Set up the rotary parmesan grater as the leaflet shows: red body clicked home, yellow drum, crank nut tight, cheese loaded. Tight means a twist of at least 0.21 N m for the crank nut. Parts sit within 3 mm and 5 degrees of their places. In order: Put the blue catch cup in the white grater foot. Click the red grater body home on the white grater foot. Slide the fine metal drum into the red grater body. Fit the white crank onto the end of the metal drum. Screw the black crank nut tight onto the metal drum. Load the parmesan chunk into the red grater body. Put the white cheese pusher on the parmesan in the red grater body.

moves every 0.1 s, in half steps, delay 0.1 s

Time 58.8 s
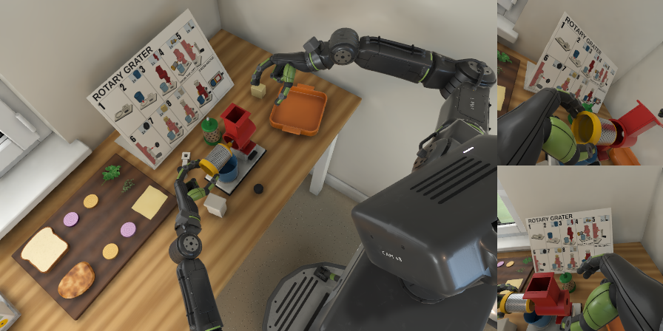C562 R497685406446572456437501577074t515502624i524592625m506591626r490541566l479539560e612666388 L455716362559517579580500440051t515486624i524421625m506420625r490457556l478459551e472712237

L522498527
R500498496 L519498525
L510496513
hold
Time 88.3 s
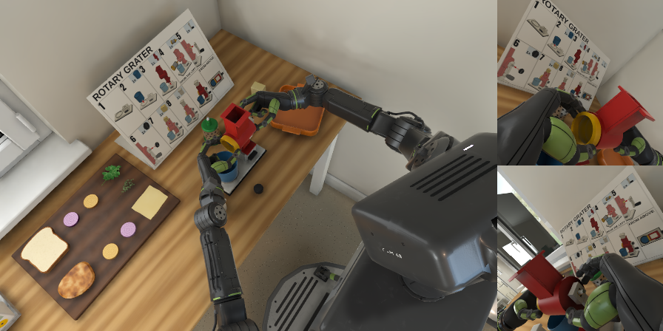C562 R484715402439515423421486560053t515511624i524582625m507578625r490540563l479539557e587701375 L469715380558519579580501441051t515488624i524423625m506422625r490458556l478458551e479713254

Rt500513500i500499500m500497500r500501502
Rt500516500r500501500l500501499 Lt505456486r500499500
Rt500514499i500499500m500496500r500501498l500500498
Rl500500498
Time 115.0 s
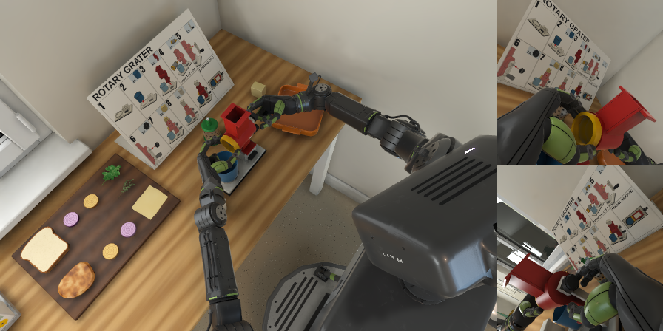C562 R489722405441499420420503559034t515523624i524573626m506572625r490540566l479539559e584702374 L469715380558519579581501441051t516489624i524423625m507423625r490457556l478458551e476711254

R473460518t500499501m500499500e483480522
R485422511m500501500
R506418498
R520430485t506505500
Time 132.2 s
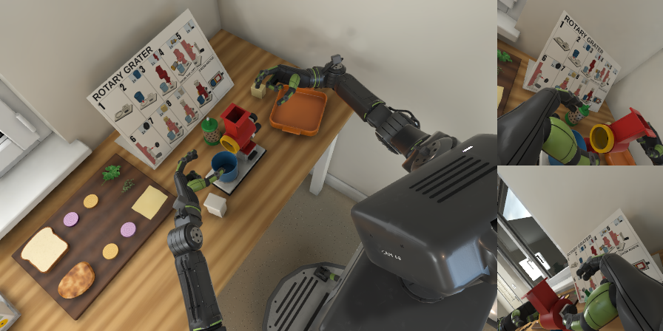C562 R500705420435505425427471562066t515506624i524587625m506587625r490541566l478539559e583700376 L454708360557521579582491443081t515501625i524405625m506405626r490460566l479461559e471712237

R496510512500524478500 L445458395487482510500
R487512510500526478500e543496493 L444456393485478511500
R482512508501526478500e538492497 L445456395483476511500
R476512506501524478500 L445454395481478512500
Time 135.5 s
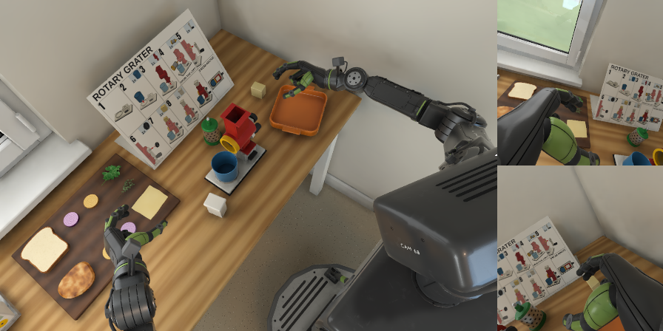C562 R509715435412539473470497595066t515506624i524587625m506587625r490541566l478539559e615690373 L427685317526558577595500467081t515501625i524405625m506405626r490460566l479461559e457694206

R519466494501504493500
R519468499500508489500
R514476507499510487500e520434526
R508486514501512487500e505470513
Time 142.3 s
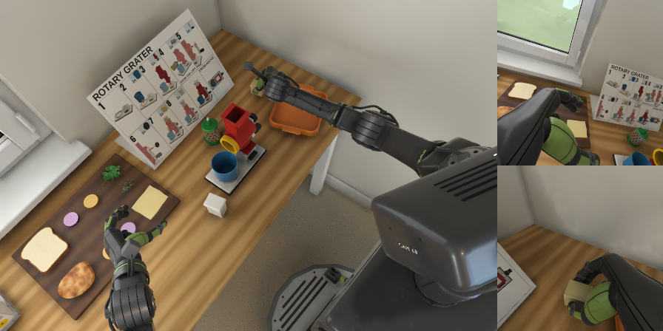C562 R490737454451584523543500590026t515525624i523567625m507567625r490542557l478541552e565692375 L427685317527558577595500467081t515501625i524405625m506405626r490460566l479461559e458693206

R491410463500464500500e547484524
R486408456500460500500e540480522
R484410452500458500500e533476523
R483412449498458501500e526472521
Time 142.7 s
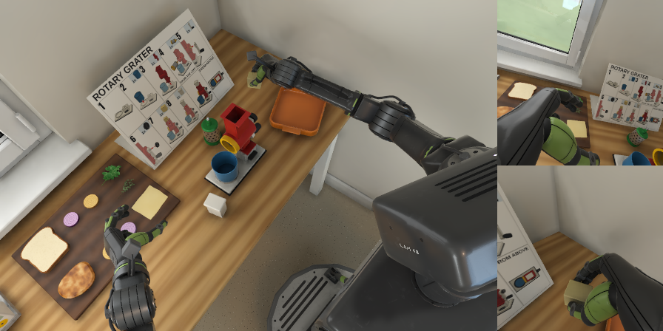C562 R487719447447584510518500598026t515525624i523567625m507567625r490542556l478542551e576689380 L427685317526558577595500467081t515501625i524405625m506405626r490460566l479461559e457694206

R480414448499456503500
R480416448501456502500
R481420445501456502500
R481424445498456501500
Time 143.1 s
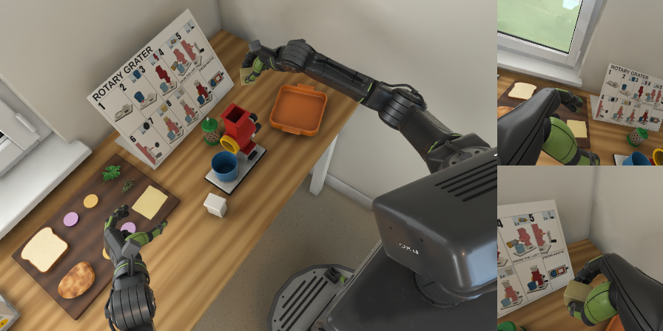C562 R483701435446584492485500599026t515525624i523567625m507567625r490542556l478542551e581683385 L427685317526558577595500467081t515501625i524405625m506405626r490460566l479461559e457693206

R479426446498458501500
R479430446499458503500
R479436446501458502500
R480444448500458500500
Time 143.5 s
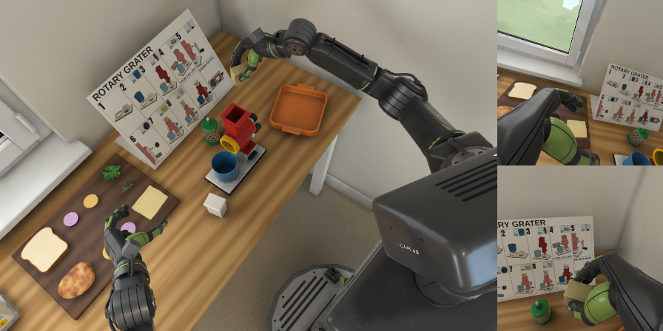C562 R478685422451583475454500589026t515525624i523567625m507567625r490542556l478542551e579677388 L427685317526558577595500467081t515501625i524405625m506405626r490460566l479461559e457693206

R481452449500460500500
R483464455498462501500
R485478459498464501500
R489494468501472502500
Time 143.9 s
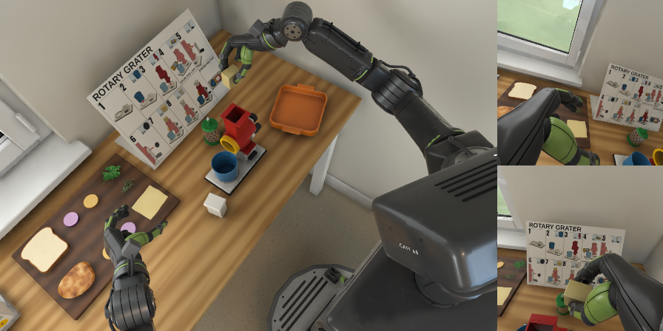C562 R474675411460583461430500571026t515525624i523567625m507567625r490542556l478542551e574673389 L427685317526558577595500467081t515501625i524405625m506405626r490460566l479461559e457693206

R494510481501484502500
R499514492498492501500
R501506497
R502498499500500500500
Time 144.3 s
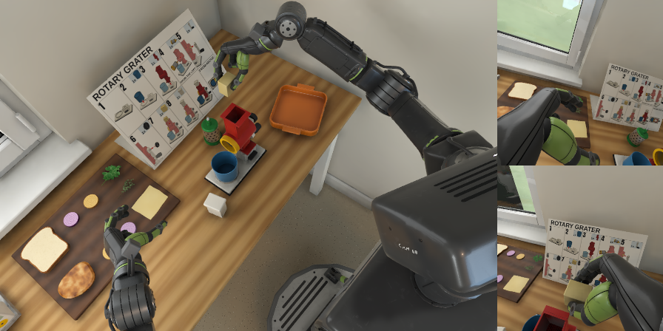C562 R472676406466583455420499560026t515525624i523567625m507567625r490542556l478542551e571673388 L427685317526558577595500467081t515501625i524405625m506405626r490460566l479461559e457693206

hold
hold
R502498490502500495500
R503498477502500484500
R504496464501500478500
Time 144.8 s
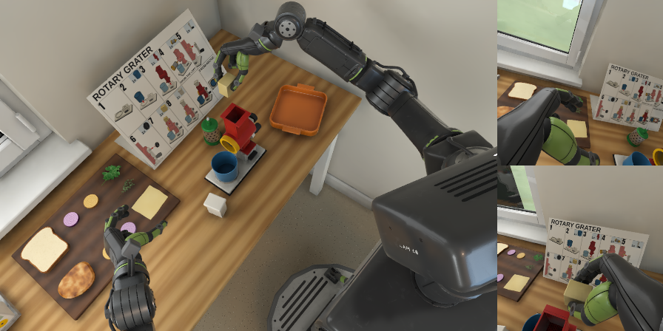C562 R472677405467584456420500560026t515525624i523567625m507567625r490542556l478542551e571673388 L427685317526558577595500467081t515501625i524405625m506405626r490460566l479461559e458693206

R504494457502500473500
R504496457503500471500
R506498456503500471500
R506504463501500476500
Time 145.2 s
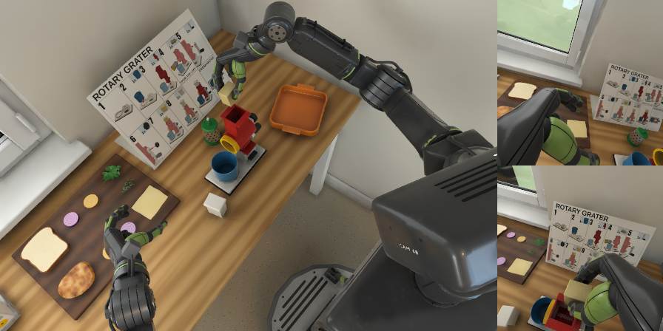C562 R473676397484589457421515560026t515525624i523567625m507567625r490542556l478542551e565668389 L427685316526558577595500467081t515501625i524405625m506405626r490460566l479461559e457693206

R504512474501500482500
R502518484500498489500
R503522492
R501518497500500500500
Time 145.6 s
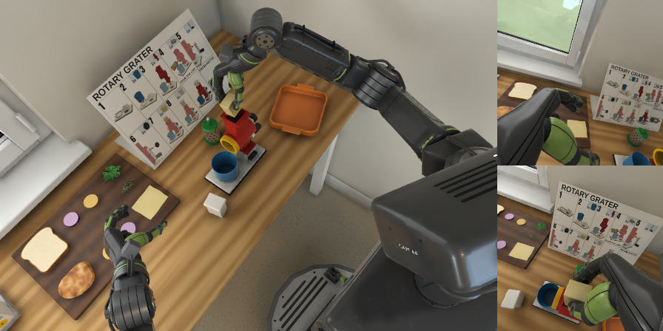C562 R474679391497590457424526560026t515525624i523567625m507567625r490542556l478542551e561666388 L427685316526558577595500467081t515501625i524405625m506405626r490460566l479461559e457693206

R497510499502500504500
R497504499501500513500
R504504498499500524500
R513508499497500534500e559540501
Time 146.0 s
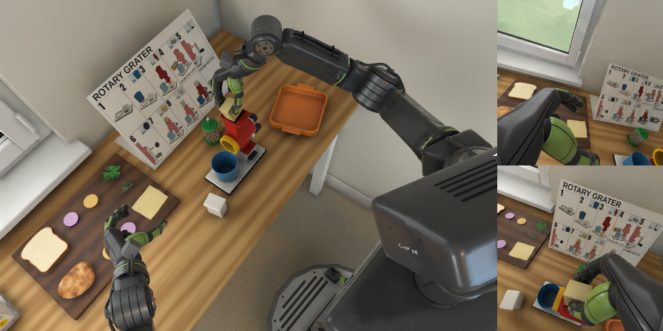C562 R473682391494590458423523560026t515525624i523567625m506567625r490542556l478542551e563669388 L427685316526558577595500467081t515501625i524405625m506405626r490460566l479461559e457693206

R519512499497500540500
R519512499497500534500
R519510499499500522500
R513506499499500513500
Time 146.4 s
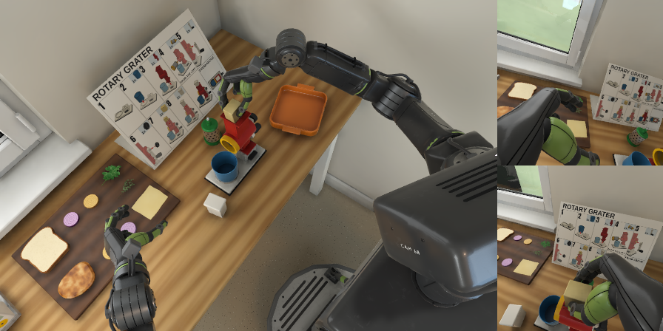C562 R475685391471585457420503560026t515525624i523566625m506567625r490542556l478542551e576678387 L427685317526558577595500467081t515501625i524405625m506405626r490460566l479461559e458693206

Ri500494499m499494498r499501500
R504498498
hold
hold
hold
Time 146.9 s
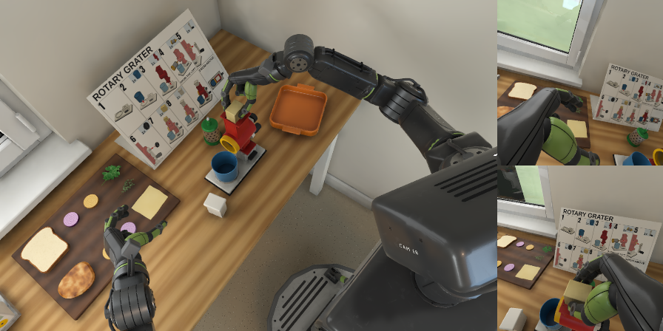C562 R476686391466584456420499560026t515526624i524567625m506567625r490543556l478542551e580680386 L427685317526558577595500467081t515501625i524405625m506405626r490460566l479461559e458693206

Rt501509498i500496499m500496498
Rt500502500i500499500m500499500
Rt500499500i500501500m500501500
Rt500496500i500503500m500503500
Rt500495500i500506500m500505500
Rt500488500i500512500m500511500r500499502l500499501
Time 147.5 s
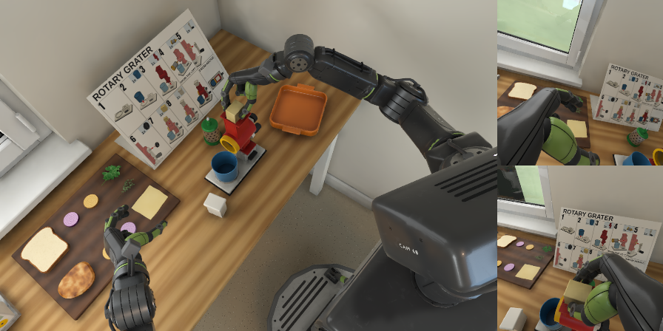C562 R476686391467584456420499560030t515523625i524569626m506569625r490543556l478542551e580680386 L427685317526558577595500467081t515501625i524405625m506405626r490460566l479461559e458693206

Rt500492500i500510500m500509500r500498506l501498505
Ri500505500r500499504l500498504
Rr500499503l501498504
Rr501498504l501499505
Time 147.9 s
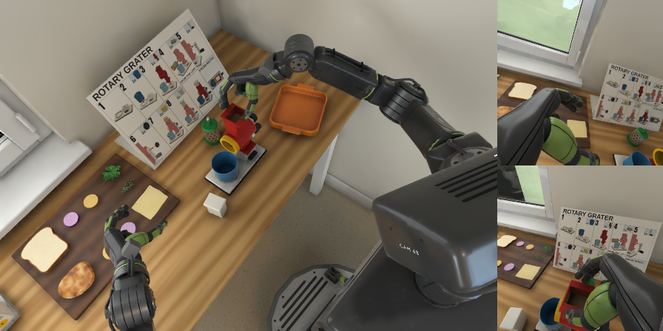C562 R477686391467584456420499560050t514514625i524580626m506579625r490541560l478540555e580680386 L427685317526558577595500467081t515501625i524405625m506405626r490460566l479461559e457693206

Rl501500504
Rr500499503
hold
Rr500501501
Rr500501501
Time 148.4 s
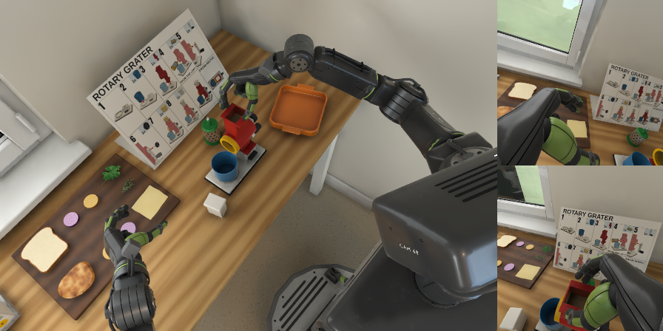C562 R477686391467584456420499560050t514514624i524579626m506580625r490539565l479539559e580680386 L427685317526558577595500467081t515501625i524405625m506405626r490460566l479461559e458693206

R503492501r500501501 L506500500t500496500i500505500m500504500
R509464507 L520508507
R519436518500502500500 L537524517t500496500i500504500m500505500
R540424533499508503500 L553552523498502501500t500499500i500501500m500501500
R562438544496518506500 L563578526496504502500t500488500i499506500m500506499r500500499l500500499
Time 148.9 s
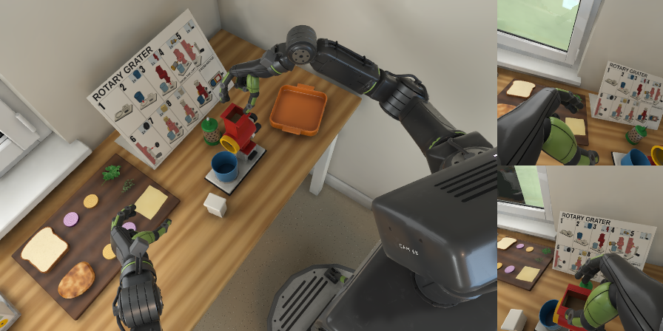C562 R478679393466584457420499560050t514514624i524579626m506580625r490540566l479539559e580677388 L431688318526558577595500468073t515497625i524410625m506409626r490460566l479461559e459696207

R584488545491534510500 L566592529493506503500t500499500i499500500m500501500r500500501l500500501
R596544538486544512500 L565598531491508504500t500488500i500506500m500507499r500500499l500500499
R595578530486546512500 L561602537491508504500t500504500i500499500m500498500r500500501l500500501
R583586522488540512500 L554598540491508504500m500498500
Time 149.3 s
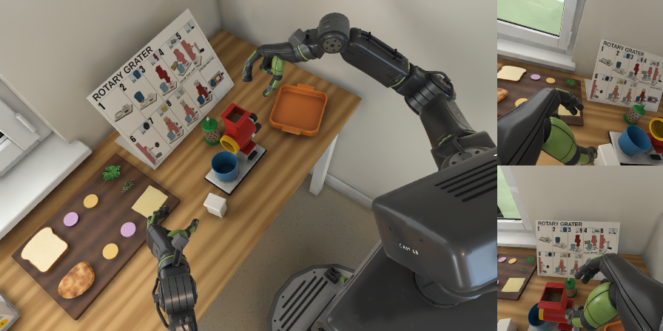C562 R494676402451578461436498577050t515514624i524579626m506580625r490540566l479539559e599677387 L445707324529562573593500463063t515491625i523413626m506413625r490460566l479461560e470706210

R563578515491530510500 L542582539493508503500i500497500
R542562508495518504500 L528560531494504502500
R520534502498508501500 L514532518496502502500
R506510500
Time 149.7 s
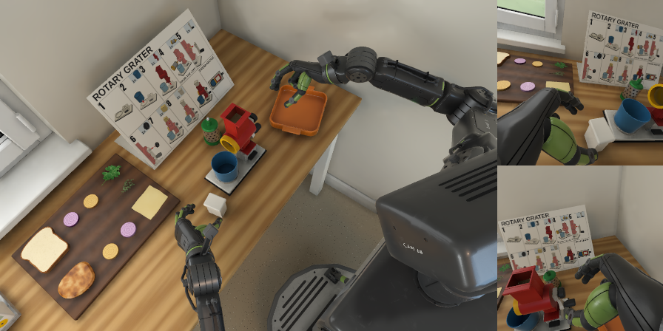C562 R508692407438572470456500590050t515514624i524579626m506580625r490540566l479539559e620680378 L455726333531567568591500459068t515494625i523412626m506412625r490460566l479461560e478713217

hold
hold
hold
hold
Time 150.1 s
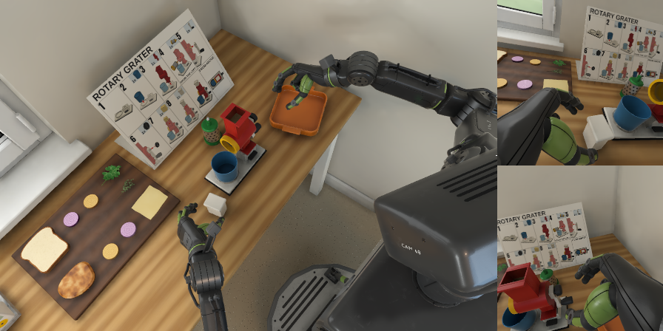C562 R509694407437572470457500590050t515514625i524579626m506580625r490540566l479539559e621680377 L455727334531567567591500458068t515495625i523412626m506412625r490460566l479461560e478713217

hold
R498498496
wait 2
L501502502
L503516516
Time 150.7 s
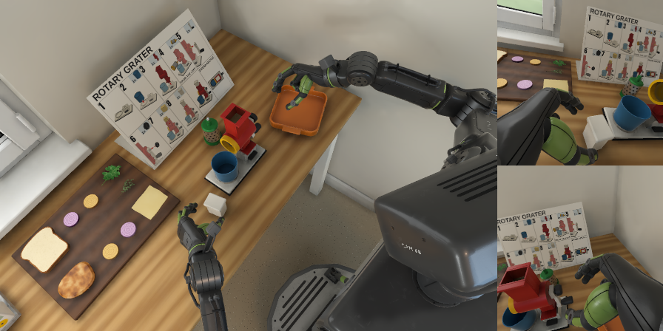C562 R509694407437572470457500590050t515514624i524579626m506580625r490540566l479539559e621680377 L455727334531567567591500458068t515495625i523412626m506412625r490460566l479461560e478713217

L507530532
L512536538499500498500e508512536
L513534536
L511526526
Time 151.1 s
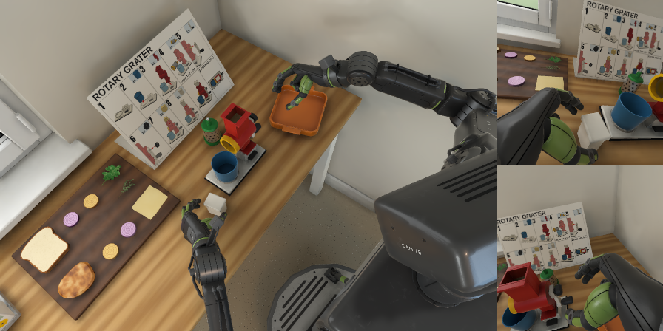C562 R509694407437572470457500590050t515514625i524579626m506580625r490540566l479539559e621680377 L457733340531567567591499458068t515495625i523412626m506412625r490460566l479461560e480715223

L508516514
L504506505
L502500499
hold
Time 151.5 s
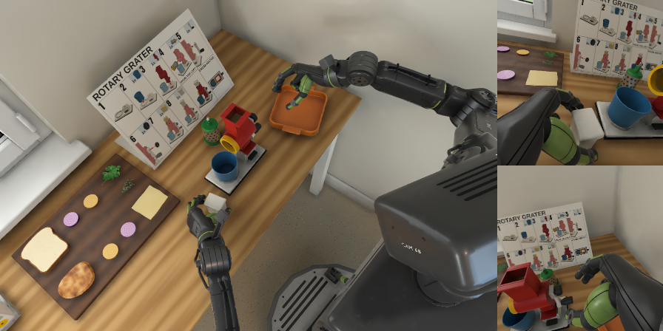C562 R509694407437572470457500590050t515514625i524579626m506580625r490540566l479539559e621680378 L459737344532567567591499458068t515495625i523412626m506412625r490460566l479461560e482717227

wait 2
Lt500496500i500504500m500505500
hold
Li500504500m500505500
Lt500497500i500504500m500505500
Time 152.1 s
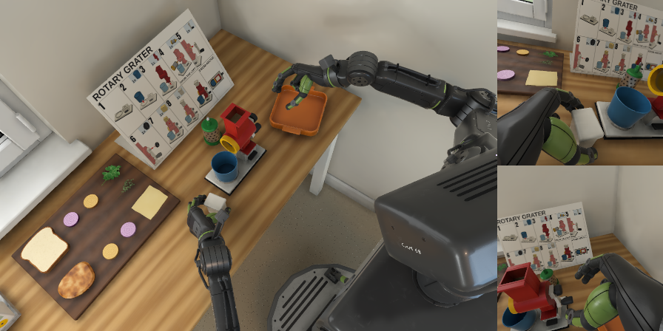C562 R509694407437572470457500590050t515514625i524579626m506580625r490540566l479539559e621680378 L459737344531567567591499458062t515492625i523415626m506415625r490460566l479461560e482717227

Lt500497500i500504500m500505500
Lt500497500i500505500m500505500
Lt500497500i500505500m500505500
Lt500496500i500505500m500505500
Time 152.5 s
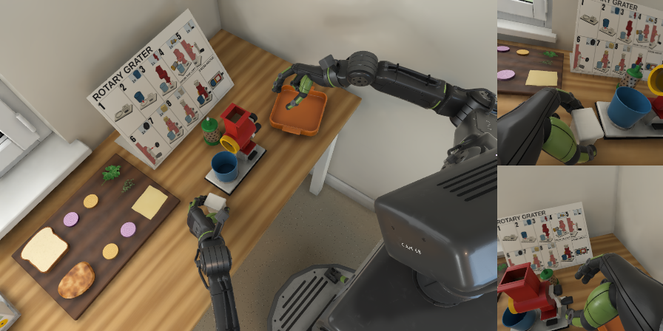C562 R509694407437572470457500590050t515514624i524579626m506580625r490540566l479539559e621680378 L459737344531567567591499458054t515489625i523419626m506421625r490460566l479461560e482717227

Li500505500m500505500
Lt500496500i500505500m500505500
Lt500495500i500506500m500505500
Lt500499500i500501500m500501500
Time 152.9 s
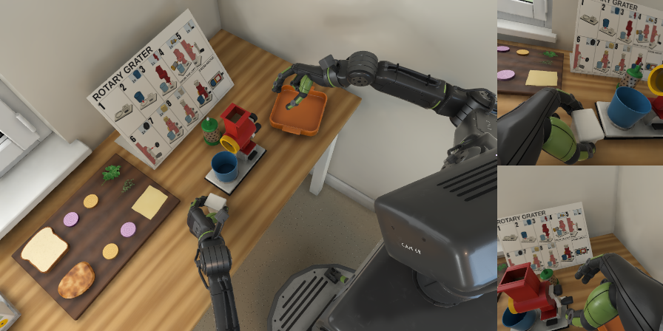C562 R509694407437572470457500590050t515514624i524579626m506580625r490540566l479539559e621680378 L458737344531567567591499458044t515485625i523425626m506427625r490460566l479461560e482717227

Lt500491499i500503499m500503499r500500498l500500499
Lt501482497i499507498m500507497r500500497l500500497
Lt502477495i499511497m500510496r500500497l501500497
Li499510498r500500497
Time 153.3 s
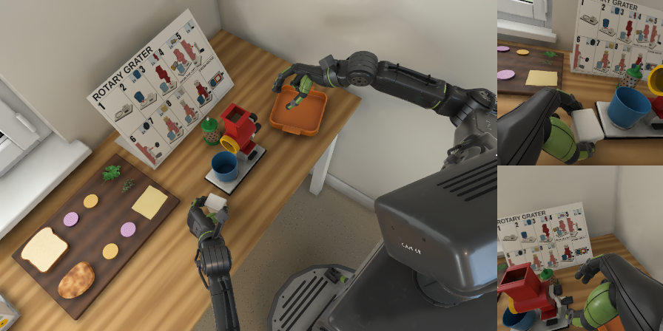C562 R509694407437572470457500590050t515514624i524579626m506580625r490540566l479539559e621680377 L459737344531567567591499458041t515484625i523427625m506428625r490460565l479461559e482717227

Lt502478495i499511498m499512496r500500497l501499497
Lr500500497
Lt501479496r500500497l500500498
L499494498i500511498m500512497r500500497l500500498
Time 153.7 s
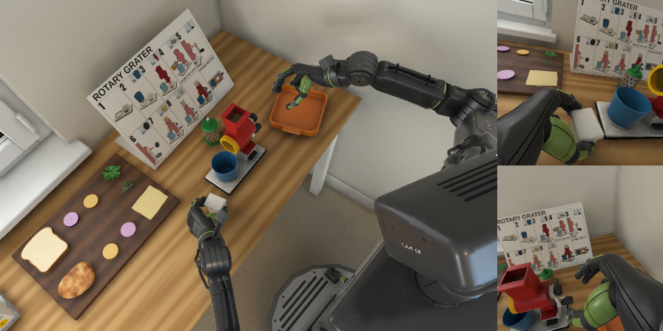C562 R509694407437572470457500590050t515514624i524579626m506580625r490540566l479539559e621680377 L459737344531567567591499458040t515482624i523427625m506428625r490460561l479460555e482717227

L499480498500502500500
L498460496r500499498l500499498
L498434496502504499500
L496412495502506499500
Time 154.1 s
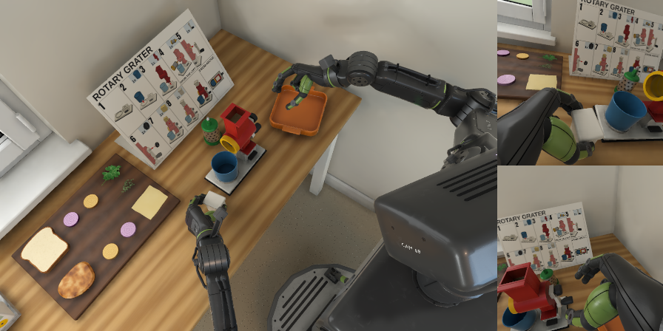C562 R509694407437572470457500590050t515514624i524579626m506580625r490540566l479539559e621680377 L458731344532567567590499457040t515483624i524428625m507428625r491460558l479460553e480716227

L492396492500508500500r499499499l500499499
L492388490500508500500
L486386486500510500500e435460516
L483388485500514500500m499512496r500499499e430452514
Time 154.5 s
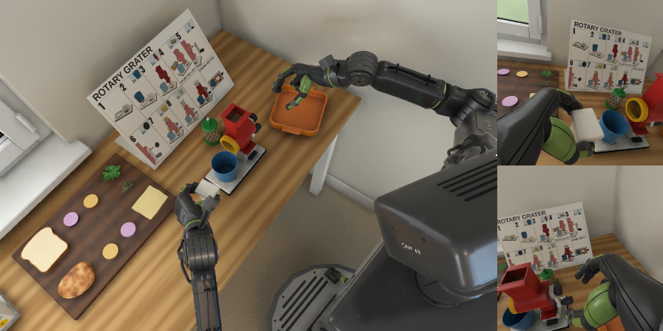C562 R509694407437572470457500590050t515514624i524579626m506580625r490540566l479539559e621680377 L457709343536567565588499452040t515483624i524428625m507428625r490459557l478459552e471712230

L479388481500516500500e430448514
L475388478500518500500e434444514
L472392475500520500500e438440513
L466394471500522500500
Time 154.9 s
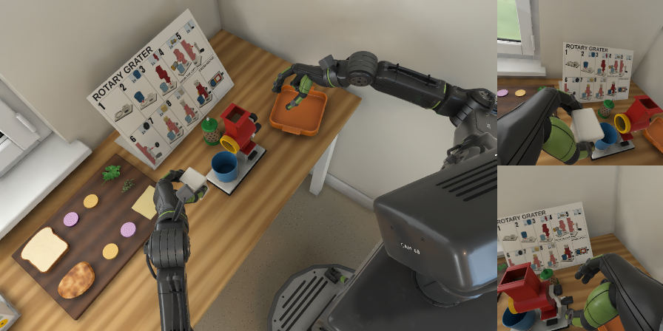C562 R509694407437572470457500590050t515514624i524579626m506580625r490540566l479539559e621680377 L452685339544567560581499442040t515483624i524428625m506428625r490458556l478459551e456701233

L459400465499528498500
L456414462499534498500
L462460466500532500500
L472502475502524499500
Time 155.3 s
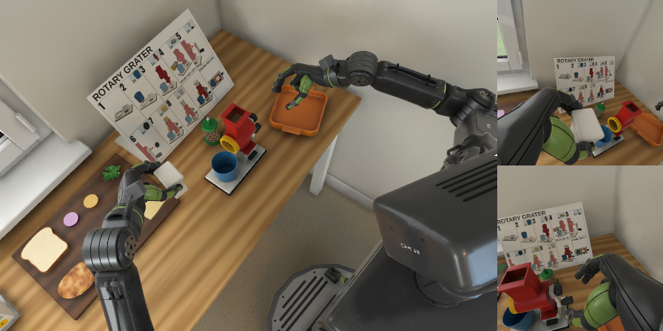C562 R509694407437572470457500590050t515514624i524579626m506580625r490540566l479539559e621680378 L443666331555568548567499425040t515483624i524428625m506428625r490458556l478459551e445687234

L486514486502514499500
hold
L504500498500500500500
Lt502478495r500499499l500500499
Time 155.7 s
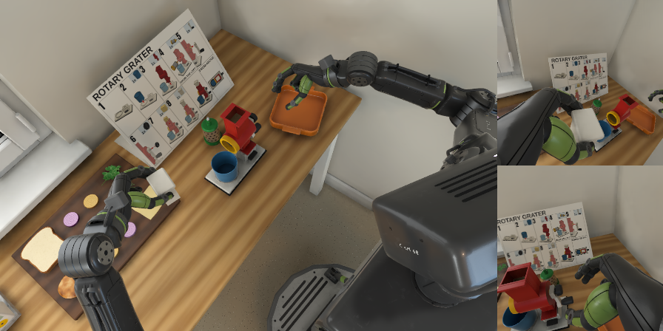C562 R509694407437572470457500590050t515514624i524579626m506580625r490540566l479539559e621680378 L441668329560567544560499420040t515483624i524428625m506428625r490458556l478459551e444686233

hold
B500501495
B501504486
B501506475
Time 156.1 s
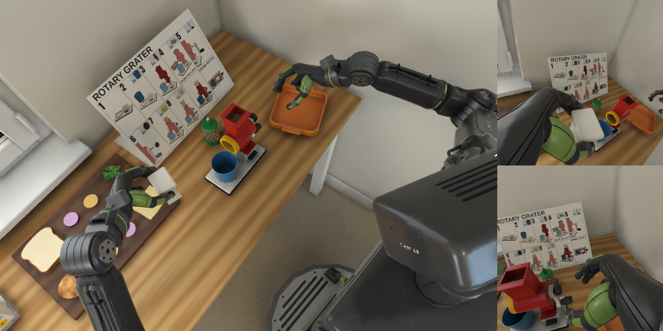C562 R510694407437572471458500591050t515514624i524579626m506580625r490540566l479539559e621680377 L441668330560567543559499419040t515483624i524428625m506428625r490457556l478458551e444686233

L498498496 B502509465
B503511457
B503513449
B503514441
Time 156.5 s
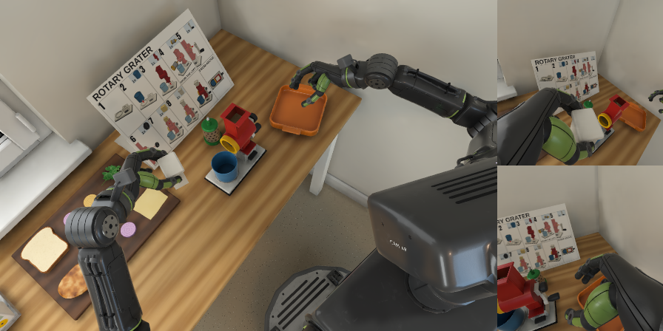C562 R522694409434572478468500595050t515514624i524579626m506580625r490540566l479539559e628680368 L445668340565567536550499413040t515483624i524428625m506428625r490457555l478458551e438686242

B504516434
B505518430
B505519426
B505519422
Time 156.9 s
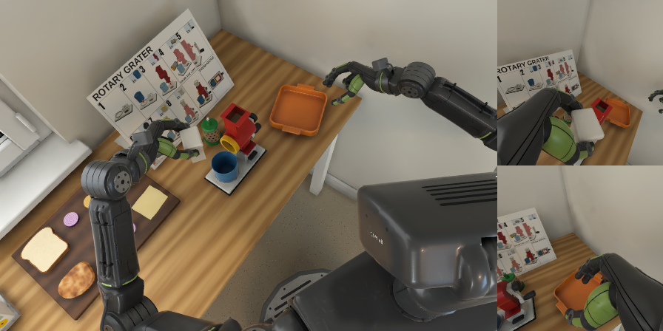C562 R545694409431572492488500599050t515514624i524579626m506580625r490540566l479539559e640680348 L456668358571567522531499405040t515483624i524428625m506428625r490457555l478458551e429686262

B505520421
B505520420
B505519422
B505519424
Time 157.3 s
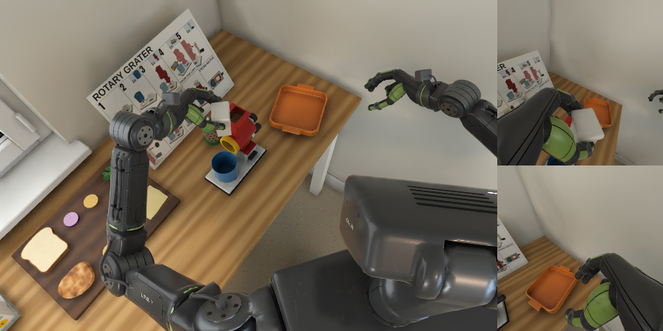C562 R571694403431572509512500599050t515514624i524579626m506580625r490540566l479539559e649680321 L472668375574567505507499400040t515483624i524428625m506428625r490457555l478458551e423686288

B504518427
B504517432
B504515438
Lt503478496 B503514446
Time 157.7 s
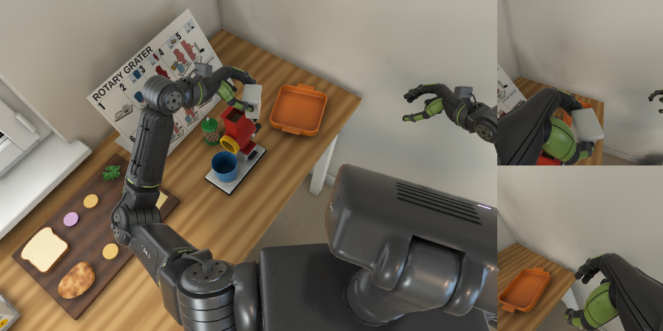C562 R593694393435572523534500594050t515514624i524579626m506580625r490540566l479539559e651680295 L490668386573567489485499401040t515483624i524428625m506428625r490457555l478458551e424686313

B503512454
B502510462
B502507471
B501504482
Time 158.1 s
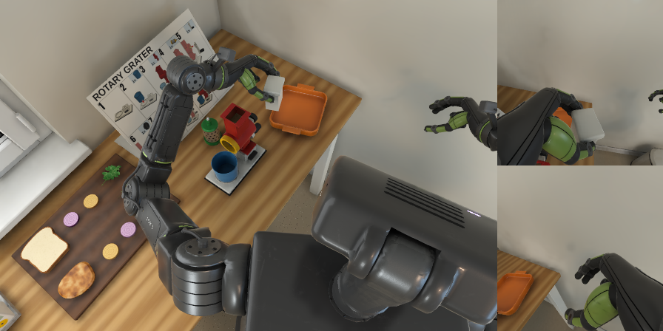C562 R605694384438572532546500589050t515514624i524579626m506580625r490540566l479539559e650680278 L502668391571567479472499404040t516483624i524428625m506428625r490457555l478458551e427686329

B500502492
hold
hold
hold
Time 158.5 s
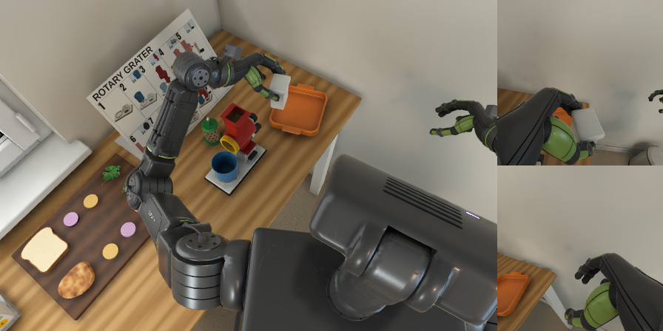C562 R607694382439572533548500588050t515514624i524579626m506580625r490540566l479539559e649680274 L504668392570567477470499405040t516483624i524428625m506428625r490457555l478458551e428686333

hold
L494478502500504500500
L486460508500508500500
L461454525500518500500
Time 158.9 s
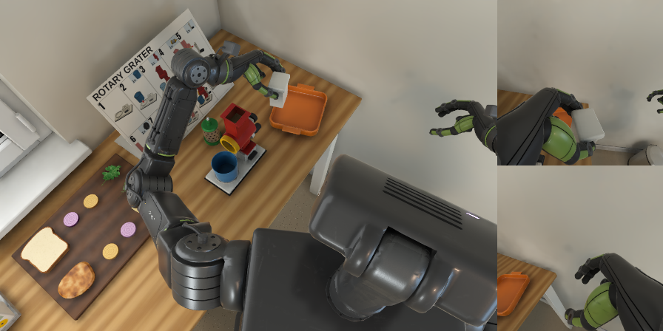C562 R607694383439572533548500588050t515514624i524579626m506580625r490540566l479539559e649680274 L503665393570567476468499405040t516483624i524428625m506428625r490457555l478458551e428685334

L438460543500530500500
L423482554500536500500
L420510557498536501500
L432532546498528501500t501478495
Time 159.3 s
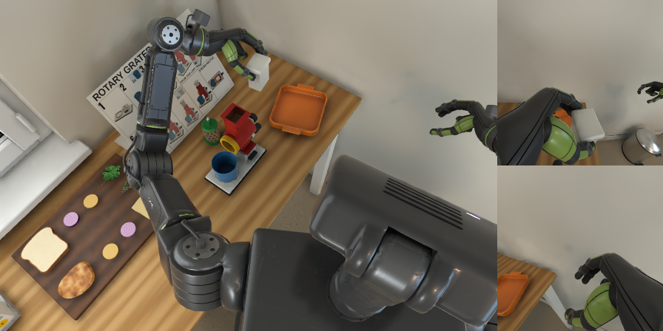C562 R607694383439572533548500588050t515514624i524579626m506580625r490540566l479539559e649680274 L490660402563567461448498415040t516483624i524428625m506428625r490457555l478458551e430675341

L452544531500518500500
L474534515503510501500
L488512503
hold
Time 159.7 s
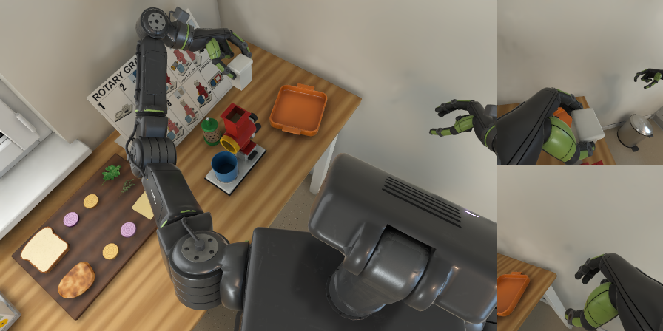C562 R607694383439572533548500588050t515514624i524579626m506580625r490540566l479539559e649680274 L481668408557567453438498422040t516483624i524428625m506428625r490457555l478458551e433669346

L499498498
L499498498
L497502484507498501500
L493506464515498505500
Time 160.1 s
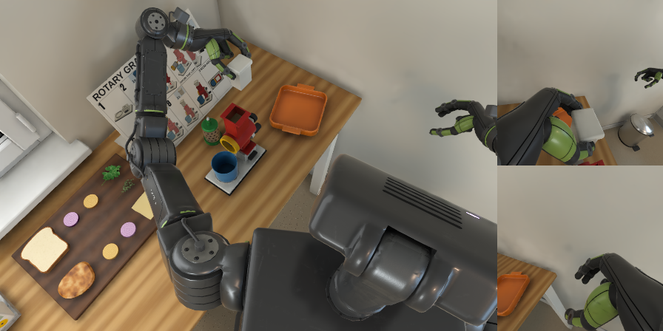C562 R607694383439572533548500588050t515514624i524579626m506580625r490540566l479539559e649680274 L481668408557568454438499422040t516483624i524428625m506428625r490457555l478458551e433669346

L490506446523500508500
L488508436527500508500
L490510435529500507500
L491512437526500506500
